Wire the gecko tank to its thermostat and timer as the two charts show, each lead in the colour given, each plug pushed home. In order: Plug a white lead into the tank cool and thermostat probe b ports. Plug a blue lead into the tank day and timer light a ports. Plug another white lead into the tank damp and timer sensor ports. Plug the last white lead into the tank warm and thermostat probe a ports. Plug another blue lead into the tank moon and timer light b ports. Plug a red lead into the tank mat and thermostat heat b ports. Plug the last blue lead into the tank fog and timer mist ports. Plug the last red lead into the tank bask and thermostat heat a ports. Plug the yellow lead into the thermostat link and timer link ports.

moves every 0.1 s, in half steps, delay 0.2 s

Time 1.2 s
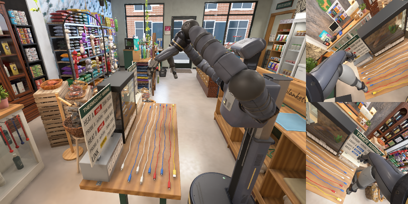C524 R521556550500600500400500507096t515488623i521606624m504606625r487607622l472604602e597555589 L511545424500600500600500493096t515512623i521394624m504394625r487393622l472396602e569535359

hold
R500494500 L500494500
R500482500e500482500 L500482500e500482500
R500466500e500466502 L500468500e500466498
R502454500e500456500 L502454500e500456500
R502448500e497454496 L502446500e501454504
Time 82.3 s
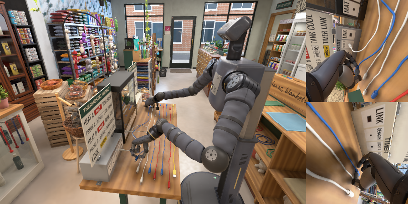C524 R492660574507578562401500511008t517531606i518564608m506544574r490540566l478539559e588617570 L478650402480578440595500467001t517465606i518442608m507455563r490457556l478458551e556605357

R508506503i500495500
Rt500502500i500495500
Rt500502500
Rt501500499i501497499
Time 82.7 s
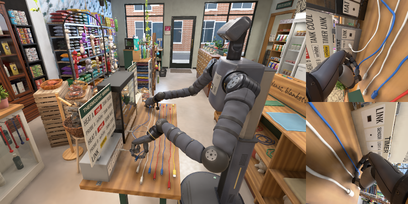C524 R493660575507578562401500511002t517534606i518560608m506544574r490540566l478539559e589617571 L478650402480578440595500467001t517465606i518442608m507455563r490457556l478458551e556605357

Rt501508495i502490495m500500497r500501498l501501498
Rt502516490i503484490r500500497
Rt503518489i504483489m500500497l501501497
R504504500t503519488i504481488m500500497r500500497
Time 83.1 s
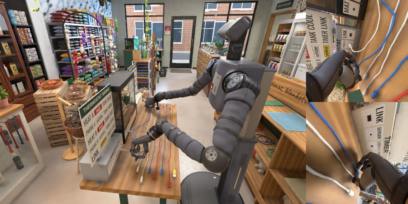C524 R493660575507578562401500511001t518535606i519558607m506544574r490540566l478539559e589617571 L478650402480578440595500467001t517465606i518442608m507455563r490457556l478458551e556605357

R504496498m500500497r500500497l501500498
R502484496m500500497l500500498
R498468486t502518489i504483489m500500497r500500497l500500498
R497460476500498500500t501514491i503487492m500500497l500500498
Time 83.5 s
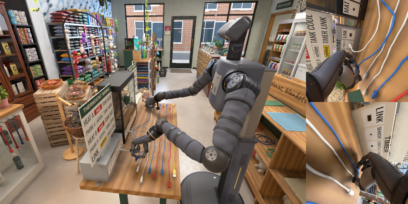C524 R493660575507578562401501511001t518535606i518557608m506544570r490540562l479540556e589617571 L478650402480578440595500467001t517465606i518442608m507455563r490457556l478458551e556605357

R501464470500486500500t500510494i502491495m500500497r500501497l500501498
R503472473502474500500m500500497r500501497l500501498
R506482483502468500500m500500497l500501498
R509488491500464500500r500501498l500501498e531470541
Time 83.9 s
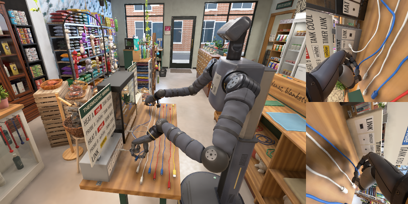C524 R493652570504578562400501506001t519535607i518557608m506544566r490540559l478540553e588616572 L478650402480578440595500467001t517465606i518442608m507455563r490457556l478458551e556605357

R511492495500462500500t500509495m500501498e533464547
R509492495500462500500t500510494i501490494r500501499e533462543
R509494495500462500500r500502499e531460541
R510494497500462502500t501513493i502488493
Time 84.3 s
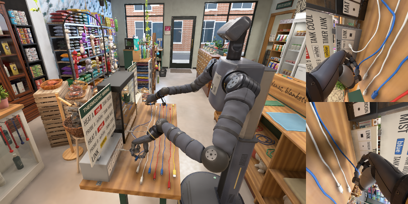C524 R494649567488577562402501480001t518535606i519557608m506544563r490541556l478542551e594610580 L478650402480578440595500467001t517465606i518442608m507455563r490457556l478458551e556605357

R508494499498462500500t501515492i503487492
R508494499498464500500t501513493i502489493
R504494500500464500500t502514492i501487491
R502494500500462500500t502513492
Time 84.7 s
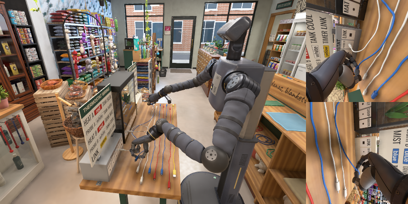C524 R495648566470577556412501452001t517535606i520557608m506545562r490543556l478542551e601600588 L478650402480578440595500467001t517465606i518442608m507455563r490457556l478458551e556605357

R498492500500462500500t502514492
R496492500500462500500t502516490i503485489
R492492501498462500500t503518489i504483488
R488490501498462500500t503520487i504481486
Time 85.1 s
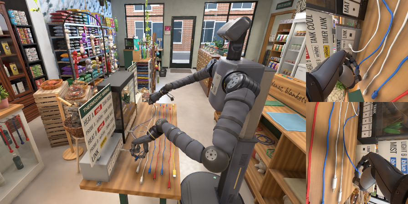C524 R495646565454577544432501427001t517535606i518557608m506545562r490543556l478542551e602587596 L478650402480578440595500467001t517465606i518442608m507455563r490457556l478458551e556605357

R486490502500464500500
R482490504500468500500
R478488502500470500500t503518489i504483488
R472486501500466500500t502516490i503484489
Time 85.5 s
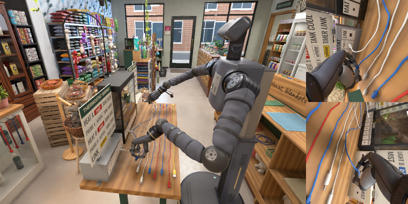C524 R492644565444577531452501412001t517535606i519557608m506545562r490543556l478542551e599579598 L478650402480578440595500467001t517465606i518442608m507455563r490457556l478458551e556605357

R470486499498464500500t501512493i502488493m500501499r499501499l500501499
R470486499498468500500t501510494i502490494m500500499
R474488501500476500500
R482490500500486500500t501509495i502491495m500500501l501500500
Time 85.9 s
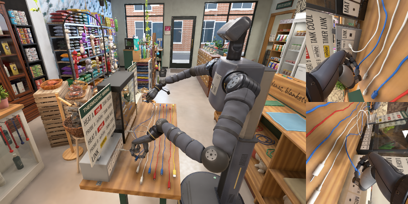C524 R486642565438577516475500403001t518535607i519557608m506545562r490543555l478542551e594580597 L478650402480578440595500467001t517465606i518442608m507455563r490457556l478458551e556605357

R490496499500492500500m500500501r500500501l501499501
R496498500
hold
R500500500 Lt501492496
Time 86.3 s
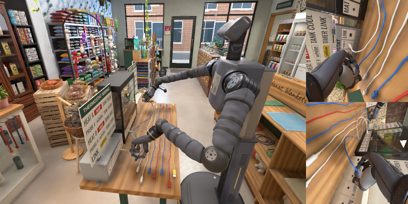C524 R482640565437577508488500401001t518535606i519557608m506546562r489544555l478542550e589584594 L478650402480578440595500467001t517465606i518442608m507455563r490457556l478458551e556605357

hold
hold
L502498516500508500500
L504496536500514500500
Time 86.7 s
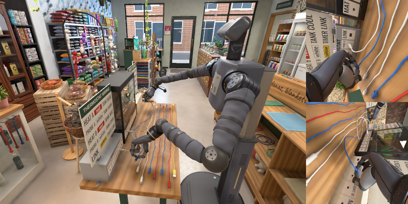C524 R482640565437577508488500401001t518535606i519557608m506545562r490544556l478542551e588584594 L478650402480578440595500467001t518465606i518442608m507455563r490457556l478458551e556605357

L506494554500522500500
L508492568500528500500
L509492576500532500500
L509490581500534500500
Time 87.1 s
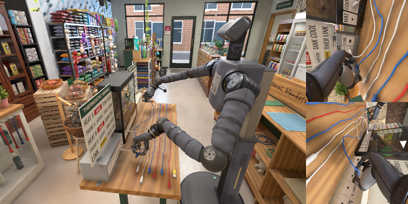C524 R482640565437577508488500401001t518535606i519557608m506545562r490544556l478542551e588584594 L478649411472578443589500455001t518465606i518443608m507455563r490457556l478458551e555606359

R500498500500498502500 L509490583500534500500e480502522
L508490586500534502500e476500523
R500500500500500500500 L507492584500536502500
L507492584500536500500
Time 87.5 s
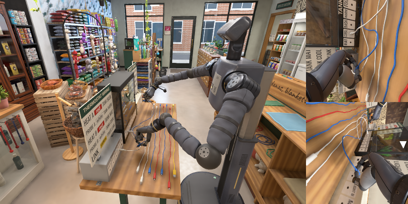C524 R482640565436577507489500401001t518535606i519557608m506545562r490544556l478542551e589584594 L480647427460577451577499437001t518465606i518443608m507455563r490457556l478458551e552607363

L507490584500534500500t501490495i502510494
L505490584502534500500t501491496i502509495
L503490584502536500500
L503492584500536500500t501490495i502510494
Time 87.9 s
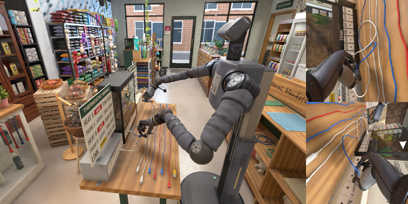C524 R482640565436577507489500401001t518535606i519557608m506545562r490544556l478542551e588584594 L481645447448577463558499418001t518465606i518443608m507455563r490457556l478458551e547608369

L503490584500536500500t501488494i502512492
L503490584502536500500t501486493i502513491e466484538
L499490585502534500500t502484491i503515489e464480540
L495490585502534500500t502483490i503517488
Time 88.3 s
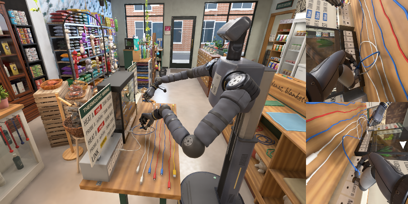C524 R482640565436577508489500401001t518535606i519557608m506545562r490544556l478542551e589584594 L481643469439577480530499405001t518465606i519443608m507455563r490457556l478458551e539606380

L494492585500536500500t503481488i503519486
L489492584500534500500
L482490572502530500500
L478492557502524500500
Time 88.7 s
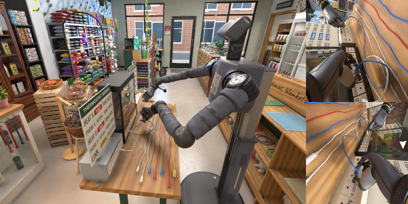C524 R482640565436577508489500401001t518535606i519557608m506545562r490544556l478542551e589584594 L480641488436577497504499400001t517465607i518442608m507455563r490457556l478458551e531601391

L478496535502514500500
L482496516502506500500
L489498505t502482489i504517488
Lt501487492i503513491m500500499r500499499l500499499
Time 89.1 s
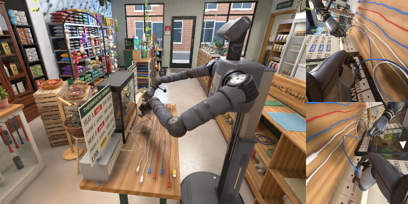C524 R482640565436577508489500401001t518535606i519557608m506545562r490544556l478542551e589584594 L476640500436577507490500401001t518465607i518442608m507455563r490457556l478458551e527596397

L500500500t501491495i502509494
Lt501492495r500500499
hold
hold
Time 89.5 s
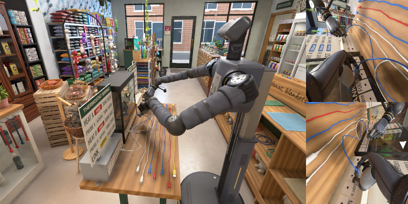C524 R482640565436577507489500401001t518535606i519557608m506545562r490544556l478542551e588584594 L474639500436577508489500401001t518465607i518442608m507455562r490456555l478458550e526596398

R498508500500498498500 L498508498500502498500
R496516500500498496500 L494516499
R492522501499500494500 L490522499500500496500
R488528501499500492500 L488526499497502494500
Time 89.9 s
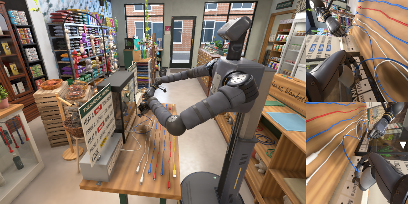C524 R482640565437577507489500401001t518535606i519557608m506545562r490544556l478542551e588584594 L474640500437577508488500401001t518465606i519443607m507455562r490457555l478457550e526595398

R486528500499498492500 L484526502497502494500
R486524502499498494500 L484524502500500496500
R488516501 L486516502
R490508501 L490508499
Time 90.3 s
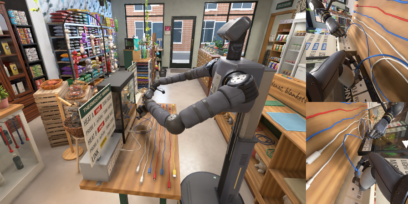C524 R479646565441580506490500400001t518535606i519557608m506545562r490544556l478542551e583587591 L471646500440579507487499401001t518465606i519443607m507455562r490457555l478457550e525595401

R494502501 L494502499
hold
hold
hold
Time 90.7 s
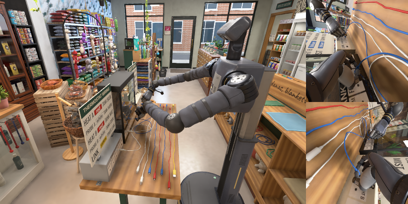C524 R477649566442581505491500400001t518535606i519557608m506545562r490544556l478542551e580589589 L469648500440580507487500401001t518465606i519443607m507455562r490457555l478457550e525595402

R498500500 L500500502
R496500500 L498500502
R494500501 L494500501
R492500501 L492498501
L494498501
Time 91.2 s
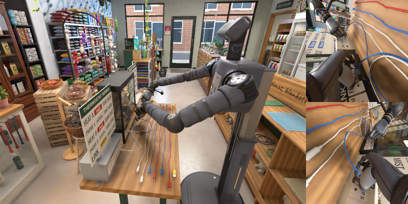C524 R477649566442581505490500400001t518535606i519557608m506545562r490544556l478542551e580589589 L469648501440580507487500401001t518465606i519443607m507455562r490457555l478457550e525595403

hold
Rt502509495i501491494
hold
Lt500490495i502508495m500500501l501501501
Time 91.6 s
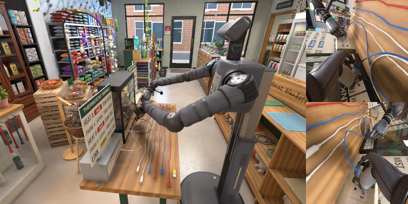C524 R476649566442581506490500400001t518535606i519557608m506545562r490544556l478542551e579590588 L468648501440580507487500401001t518465606i519443607m507455562r490457555l478457550e525595403

R496500500500500502500t502510495 L496500498500500502500
R492500501501500506500 L492502499500500504500
R488500503501500510500t501511494i502490494 L488504499501500506500
R486502504501502512500t501513493i503488493 L486504500501500508500t500488494i501511494
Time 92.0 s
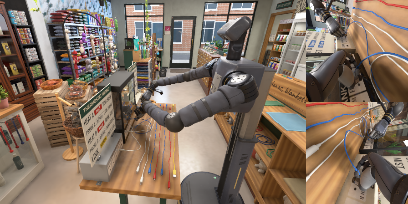C524 R475649566441580505491500400002t519534606i519557607m506545562r490544556l478542551e579590588 L467648501439579508487500401001t518465606i520443607m507455563r490457555l478458551e525595403

R486502504t500516491i503486491 L486502500t501486492i501513493
Rt500518490i503485491 L488502499500500502500t501484491i501514492
Rt500520488i504483489 Lt501482489i501516490
Rt500521486i504481487 Lt502480488i502518488
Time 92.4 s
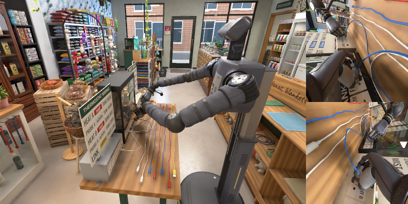C524 R474649566436577506490500400002t520534606i519557607m506545562r490544556l478542551e580591588 L466648501436577508487500401001t518465606i521443607m507455563r490457555l478458551e525595403

Lt502479487i503519487
hold
hold
L488504501
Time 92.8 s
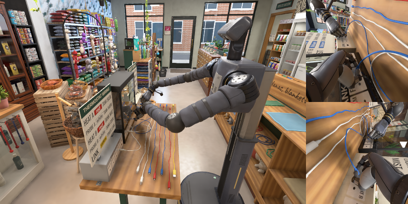C524 R474649566436577506490500400001t520535606i519557607m506545562r490544556l478542551e580591588 L466648501436576508487500401001t518465606i519443607m507455563r490457555l478458551e525595403

L484504500
L484502500
hold
hold
